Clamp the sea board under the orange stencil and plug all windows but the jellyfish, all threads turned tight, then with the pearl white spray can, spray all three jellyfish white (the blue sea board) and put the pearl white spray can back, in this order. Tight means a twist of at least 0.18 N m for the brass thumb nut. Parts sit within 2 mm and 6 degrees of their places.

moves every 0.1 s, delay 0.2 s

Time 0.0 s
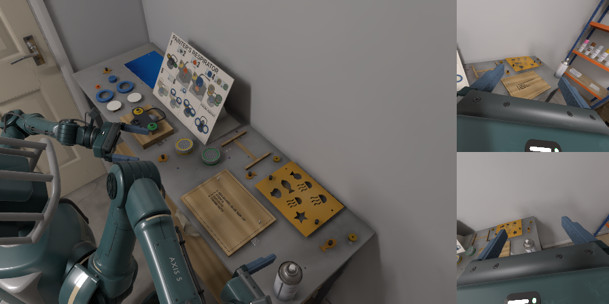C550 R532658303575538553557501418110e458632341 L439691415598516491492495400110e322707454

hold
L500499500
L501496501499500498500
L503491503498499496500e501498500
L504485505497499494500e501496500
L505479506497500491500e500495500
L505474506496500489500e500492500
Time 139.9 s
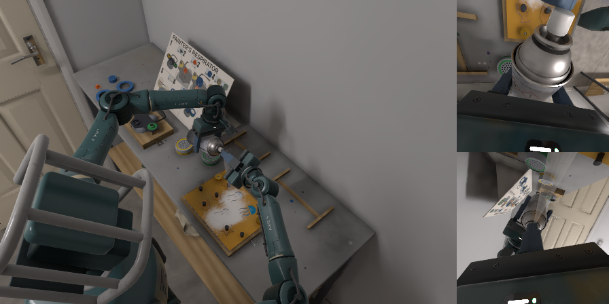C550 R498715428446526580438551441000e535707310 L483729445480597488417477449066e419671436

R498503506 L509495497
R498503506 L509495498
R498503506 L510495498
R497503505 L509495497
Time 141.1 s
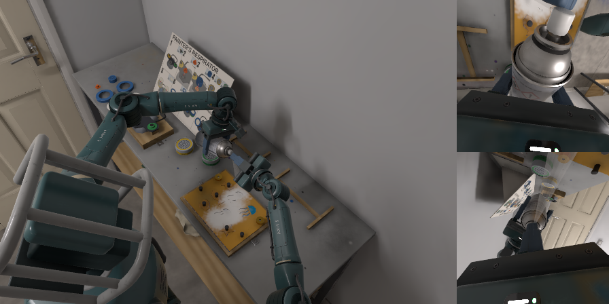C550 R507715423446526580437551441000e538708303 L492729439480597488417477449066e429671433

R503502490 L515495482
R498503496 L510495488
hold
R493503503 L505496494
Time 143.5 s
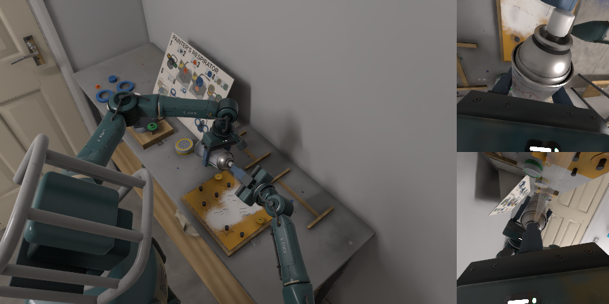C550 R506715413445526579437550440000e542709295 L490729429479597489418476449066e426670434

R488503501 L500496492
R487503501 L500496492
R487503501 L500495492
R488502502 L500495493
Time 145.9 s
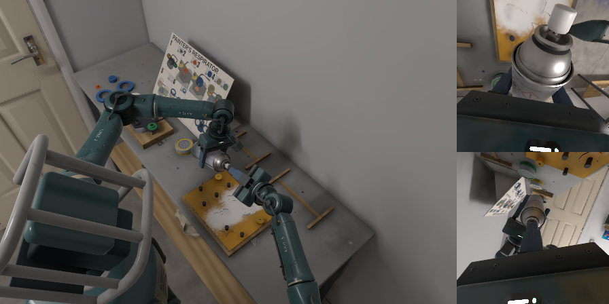C550 R506711410444536574442547433000e545701295 L489729428479597489417476449066e425670434

R499501505 L505497498
R497502505 L503497497
R496503504 L503497496
R495503505 L503496495
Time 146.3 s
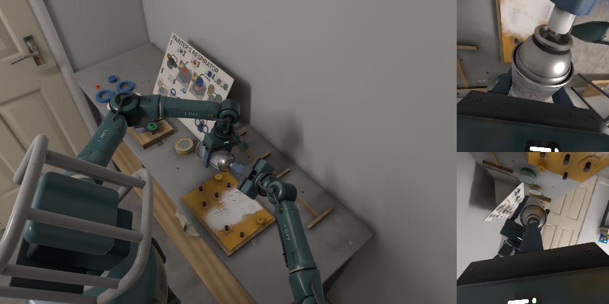C550 R507711412444541572444546431000e545698298 L491729428479597489418476448066e427670434

hold
hold
L504496495
hold
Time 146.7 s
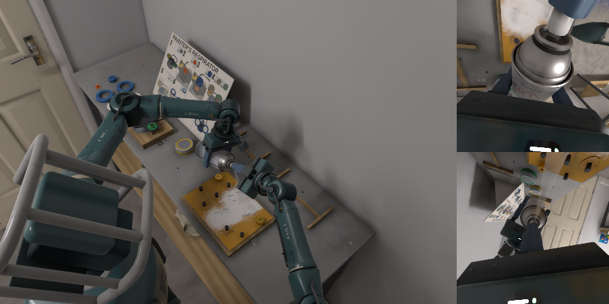C550 R507711412444541572444546431000e545698299 L491729428478597489418476448066e427670434

L504496495500502499500
R494503504
R493503504 L504495494500503499500
hold
R494503505500501500500 L506495495
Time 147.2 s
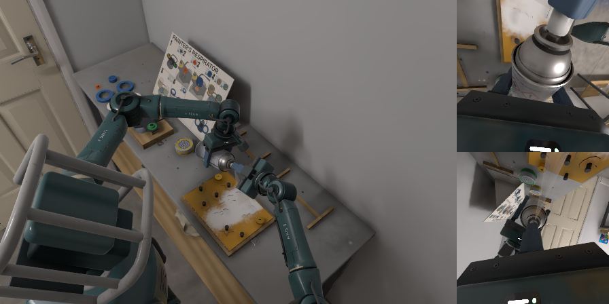C550 R507711412444541572444546431000e545698299 L491729428478597489418476448066e427670434

R496503506 L507495496
R497503507 L508495496499502499500
R498503507 L509495496
R498503507 L510495496
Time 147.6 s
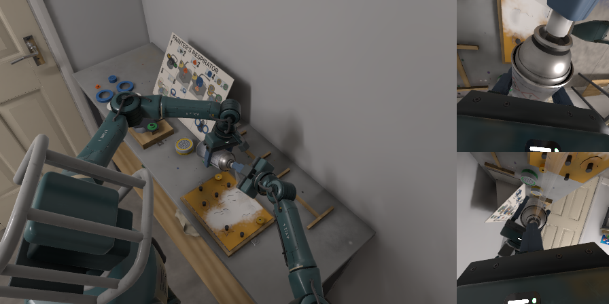C550 R507711413446542573443546431000e545697299 L492729429478597490418476449066e428670434

R498503506 L510495496
R498504506 L509495496
R498504506 L509494497
R498504506 L509494497
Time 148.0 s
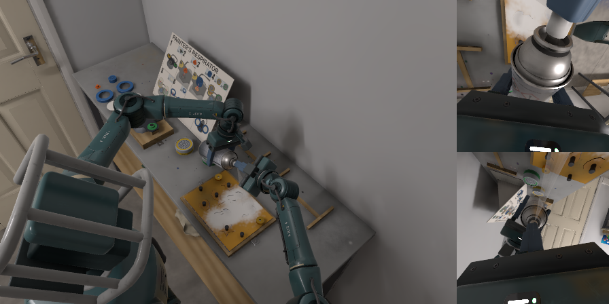C550 R509711414446542573443546431000e544697300 L494729430478597489417476449066e431671433

R497504506 L509495496
R496504505 L508495495
hold
hold
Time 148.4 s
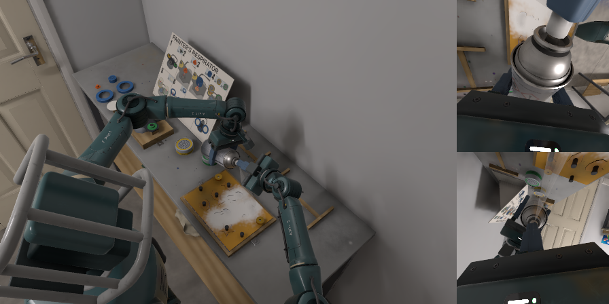C550 R511711415446542573443546431000e544697301 L496729430478597489417476449066e432671432

R494503503 L504495495
R495503502
R497501499 L502496497
R499499496 L501497499
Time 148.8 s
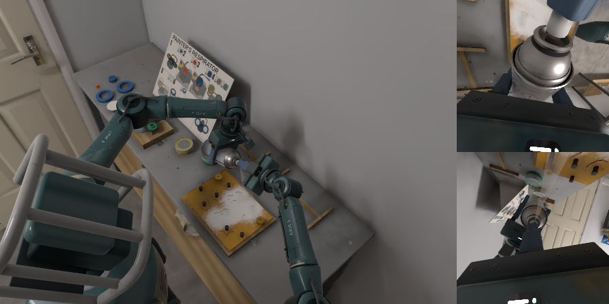C550 R511711415446542573443546432000e544697301 L496729431478597489417476450066e432671432

R501499496 L499498501500501499500
R503498496 L498499502
hold
hold
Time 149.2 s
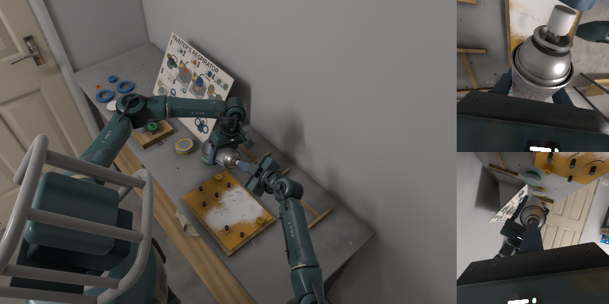C550 R512710413445541573443546431000e545697299 L496728431479597489416477451066e432671432

R500500499 L500499500
hold
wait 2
R505496493
R511491485500500499500 L502499497499500499500
